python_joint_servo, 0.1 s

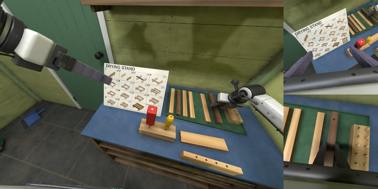R joints 40 52 -37 77 -129 69 24, 601 -462 842, 43 -8 -90, -20 -98 0, 27. L joints 107 70 -67 133 -82 82 37, 412 193 1184, 56 -32 -77, -50 -87 0, 128. Torso joints 387. Base. Head 5 45. Camera 151 7 1358, 71 6 -71, 9 -100 0
right.servo_j([0.707, 0.911, -0.645, 1.347, -2.255, 1.200, 0.412])
right.gripper.move(0.027)
left.servo_j([1.875, 1.230, -1.174, 2.320, -1.429, 1.423, 0.650])
left.gripper.move(0.128)
torso.move(0.387)
base.move(0.000, 0.000, 0.000)
head.move(0.088, 0.784)

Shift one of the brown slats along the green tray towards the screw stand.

right.servo_j([0.703, 0.904, -0.648, 1.331, -2.258, 1.185, 0.406])
right.gripper.move(0.000)
